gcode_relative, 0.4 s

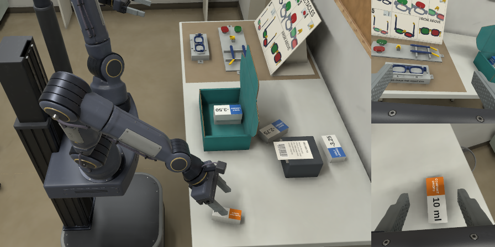R 454 -376 92, 59 -14 -79, -24 -97 -1, 66. L 207 472 228, 95 -20 -24, -17 -97 14, 110. Base. Camera 324 -942 1025, 2 68 -73, 100 -4 -1

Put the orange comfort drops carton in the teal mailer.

T1 G91 G1 X1.4 Y-3.4 Z-6.5
T2 G91 G1 X0.0 Y-0.1 Z0.0
